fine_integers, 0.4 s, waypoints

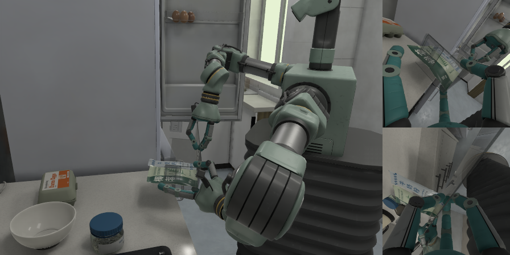R 354 86 1056, 9 25 -96, -92 -35 -17, 0, tips 0 -11 145, 5 2 145, -5 3 145. L 308 256 1031, 83 -56 1, -28 -39 88, 103, tips 0 39 145, 79 -46 142, -36 -30 147. Camera -8 968 1439, 39 -87 -32, -91 -41 2
35354,8585,105567,-23873,16101,1007,0,0,-1063,14488,480,250,14500,-484,320,14540,30809,25554,103143,16319,3945,11488,10262,0,3933,14536,7924,-4592,14211,-3644,-2973,14748

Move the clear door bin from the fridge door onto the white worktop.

37566,15310,100967,-25152,13209,1948,2585,0,1099,13072,-2185,-1296,12042,2288,-1316,12056,28849,30820,99143,16438,4699,12141,8752,0,3218,14381,7912,-4596,14219,-2831,-1611,14585
